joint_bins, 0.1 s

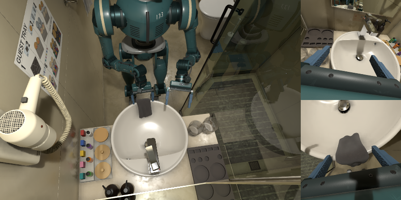R joints 6 4 -39 120 -9 -100 34, 389 -52 893, 47 3 -88, 5 -100 -1, 110. L joints 11 17 -23 130 5 -72 19, 497 124 1035, 86 -23 -47, -25 -97 1, 110. Torso joints 465. Base. Camera 854 -99 1912, -41 8 -91, 13 99 3

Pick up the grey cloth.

128 128 128 128 128 129 128 255 128 128 128 128 128 128 128 255 128 128 128 128
